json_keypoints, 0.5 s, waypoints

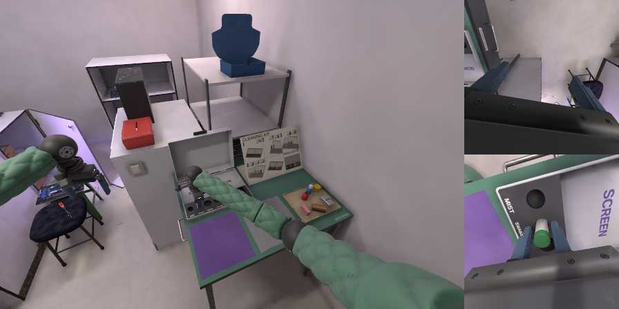R 793 55 49, 0 0 -100, 97 23 0, 33. L 705 438 307, 0 0 -100, 0 100 0, 110. Base. Head -10 37. Camera 151 -9 853, 78 -14 -61, -17 -98 1
{"right": {"points": [793.3, 55.1, 169.1, 767.5, 48.9, 49.2, 819.0, 60.9, 49.1]}, "left": {"points": [705.0, 437.8, 427.3, 704.7, 502.6, 307.2, 704.7, 372.6, 307.4]}, "base": [0.0, 0.0, 0.000], "head": [-0.174, 0.645]}

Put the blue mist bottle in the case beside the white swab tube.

{"right": {"points": [793.4, 39.4, 213.4, 762.2, 31.8, 93.5, 824.4, 46.3, 93.3]}, "left": {"points": [704.8, 438.1, 427.3, 704.6, 503.0, 307.3, 704.6, 373.0, 307.3]}, "base": [0.0, 0.1, 0.000]}
